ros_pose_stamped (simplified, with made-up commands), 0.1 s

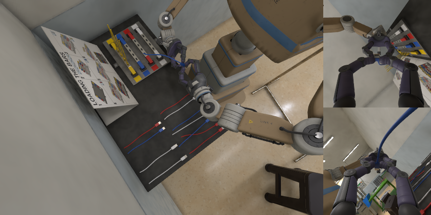R 404 32 211, 17 88 45, 60 27 -75, 7, tips 0 -12 145, 0 12 146. L 397 46 212, -7 -95 -30, 60 20 -78, 8, tips 0 13 130, 0 -12 131. Base. Camera 629 321 860, -11 -22 -97, -91 42 0
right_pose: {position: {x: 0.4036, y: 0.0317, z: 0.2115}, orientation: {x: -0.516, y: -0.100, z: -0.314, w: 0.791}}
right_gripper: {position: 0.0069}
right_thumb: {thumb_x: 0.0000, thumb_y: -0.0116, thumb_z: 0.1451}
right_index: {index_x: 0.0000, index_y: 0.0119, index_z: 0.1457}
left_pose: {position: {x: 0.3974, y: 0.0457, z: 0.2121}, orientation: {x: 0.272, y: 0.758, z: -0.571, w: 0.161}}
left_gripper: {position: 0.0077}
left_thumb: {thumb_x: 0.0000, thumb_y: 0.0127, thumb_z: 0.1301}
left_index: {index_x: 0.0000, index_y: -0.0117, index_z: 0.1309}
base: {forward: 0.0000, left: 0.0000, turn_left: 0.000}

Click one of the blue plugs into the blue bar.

right_pose: {position: {x: 0.4036, y: 0.0315, z: 0.2111}, orientation: {x: -0.517, y: -0.100, z: -0.314, w: 0.790}}
right_gripper: {position: 0.0000}
right_thumb: {thumb_x: 0.0000, thumb_y: 0.0131, thumb_z: 0.1317}
right_index: {index_x: 0.0000, index_y: -0.0225, index_z: 0.1243}
left_pose: {position: {x: 0.3971, y: 0.0458, z: 0.2125}, orientation: {x: 0.272, y: 0.758, z: -0.571, w: 0.161}}
left_gripper: {position: 0.0074}
left_thumb: {thumb_x: 0.0000, thumb_y: 0.0137, thumb_z: 0.1301}
left_index: {index_x: 0.0000, index_y: -0.0126, index_z: 0.1309}
base: {forward: 0.0000, left: -0.0001, turn_left: 0.000}
